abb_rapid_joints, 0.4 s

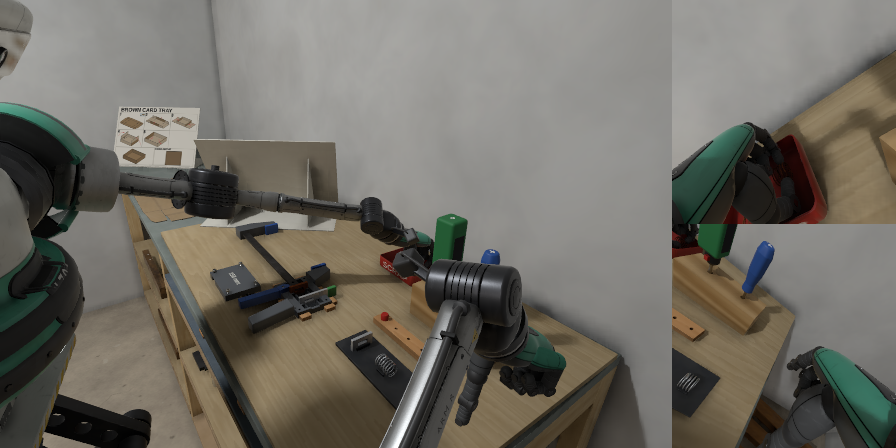R joints 52 38 -36 98 43 -80 23, 585 -189 126, 0 0 -100, 98 21 0, 71, tips 15 -12 123, 15 105 124, 7 43 75, -9 40 66, -21 39 59. L joints 74 22 -74 39 42 -38 46, 759 245 21, 20 -3 -98, -96 -22 -19, 9, tips 19 -29 107, 18 -64 107, 7 -44 67, -10 -42 60, -21 -40 54. Torso joints 281. Base. Camera 276 -453 508, 32 86 -40, 94 -35 0
T_ROB_R: MoveAbsJ [51.5,38.4,-36.3,97.8,43.4,-79.6,22.8], vmax, fine, tool0;
T_ROB_R: g_MoveTo 71.0;
T_ROB_R: Set_thumb [14.9,-12.1,123.0];
T_ROB_R: Set_index [15.1,104.5,124.1];
T_ROB_R: Set_middle [6.5,43.2,74.7];
T_ROB_R: Set_ring [-9.5,40.0,65.8];
T_ROB_R: Set_little [-20.9,38.9,59.3];
T_ROB_L: MoveAbsJ [73.9,22.0,-73.7,39.0,42.2,-38.1,46.2], vmax, fine, tool0;
T_ROB_L: g_MoveTo 9.4;
T_ROB_L: Set_thumb [18.6,-29.4,106.7];
T_ROB_L: Set_index [17.7,-63.6,107.2];
T_ROB_L: Set_middle [6.6,-44.0,67.4];
T_ROB_L: Set_ring [-9.7,-41.8,59.8];
T_ROB_L: Set_little [-21.1,-40.3,54.1];
Set_torso [280.9];
Set_base [0.0,0.0,0.0];

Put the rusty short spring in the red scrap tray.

T_ROB_R: MoveAbsJ [51.6,38.3,-36.4,97.6,43.4,-79.6,22.7], vmax, fine, tool0;
T_ROB_R: g_MoveTo 70.8;
T_ROB_R: Set_thumb [15.0,-11.9,122.9];
T_ROB_R: Set_index [14.9,105.5,123.5];
T_ROB_R: Set_middle [6.6,43.3,74.7];
T_ROB_R: Set_ring [-9.5,40.1,65.8];
T_ROB_R: Set_little [-20.7,38.9,59.4];
T_ROB_L: MoveAbsJ [73.8,21.7,-73.7,38.6,42.3,-38.0,46.0], vmax, fine, tool0;
T_ROB_L: g_MoveTo 10.9;
T_ROB_L: Set_thumb [18.6,-28.0,106.6];
T_ROB_L: Set_index [17.7,-64.6,107.2];
T_ROB_L: Set_middle [6.6,-44.0,66.7];
T_ROB_L: Set_ring [-9.7,-41.8,59.3];
T_ROB_L: Set_little [-20.8,-40.3,53.8];
Set_base [0.1,-0.1,0.0];
